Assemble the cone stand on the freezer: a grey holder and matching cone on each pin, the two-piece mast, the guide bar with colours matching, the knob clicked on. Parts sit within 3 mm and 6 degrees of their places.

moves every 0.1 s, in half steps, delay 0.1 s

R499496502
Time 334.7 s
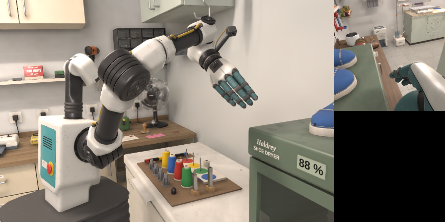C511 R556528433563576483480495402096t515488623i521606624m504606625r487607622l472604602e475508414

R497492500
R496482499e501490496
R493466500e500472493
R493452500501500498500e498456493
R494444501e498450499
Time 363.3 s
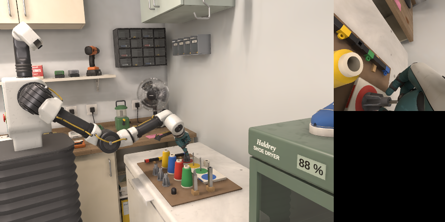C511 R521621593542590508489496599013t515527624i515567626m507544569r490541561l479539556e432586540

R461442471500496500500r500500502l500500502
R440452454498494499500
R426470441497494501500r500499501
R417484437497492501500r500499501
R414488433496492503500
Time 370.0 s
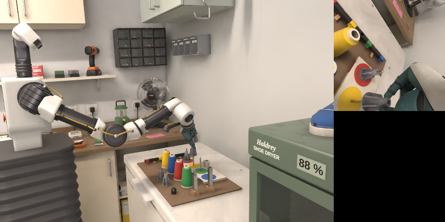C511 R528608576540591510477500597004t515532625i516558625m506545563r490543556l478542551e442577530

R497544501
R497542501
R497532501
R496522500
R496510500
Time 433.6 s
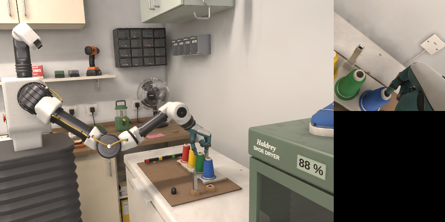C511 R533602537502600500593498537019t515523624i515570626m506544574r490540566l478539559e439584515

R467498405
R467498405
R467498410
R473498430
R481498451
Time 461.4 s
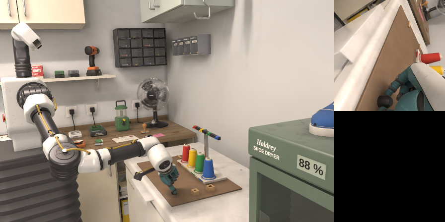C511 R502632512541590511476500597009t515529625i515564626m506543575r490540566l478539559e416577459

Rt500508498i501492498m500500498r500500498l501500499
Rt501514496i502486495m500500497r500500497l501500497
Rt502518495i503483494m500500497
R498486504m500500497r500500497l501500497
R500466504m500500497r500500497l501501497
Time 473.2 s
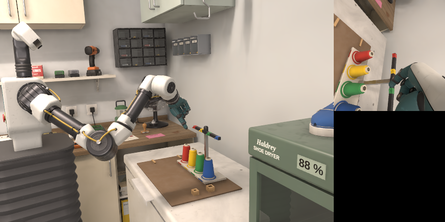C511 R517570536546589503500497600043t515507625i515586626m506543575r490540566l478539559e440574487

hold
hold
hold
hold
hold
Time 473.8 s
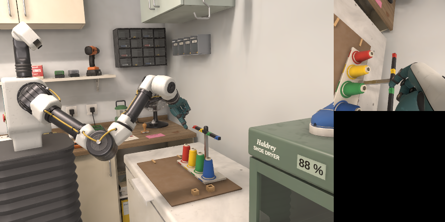C511 R517570536546589503500497600043t515507625i515586626m506543575r490540566l478539559e440574487

done
